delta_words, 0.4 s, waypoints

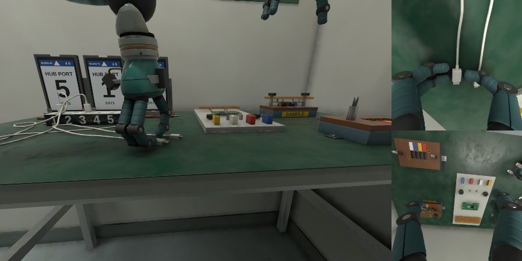R 231 -171 391, 0 100 0, -97 0 -24, 126, tips 0 -75 146, 12 74 147, -12 74 147. L -83 97 278, 5 100 8, 30 -10 95, 25, tips 0 22 129, 12 -21 130, -12 -20 130. Base. Camera 102, 0 26 97, 100 0 0

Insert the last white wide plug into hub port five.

L left 4 down 4 near 12 tipnear 4 cw 3 tipleft 1 close 1t500500500i500500500m500499500 B500500500
